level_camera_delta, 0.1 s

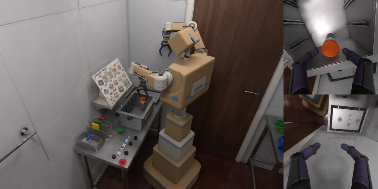R 237 666 1740, 0 100 0, -94 0 34, 55, tips 0 -36 146, 0 35 146. L 13 1000 1475, 1 100 2, -79 0 61, 62, tips 0 39 145, 0 -39 146. Base. Camera 1173, 0 55 84, 100 0 0

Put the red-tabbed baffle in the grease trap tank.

R500500500500500500501t500500500 L500493500500500500503t500501500i500499500 B500500500
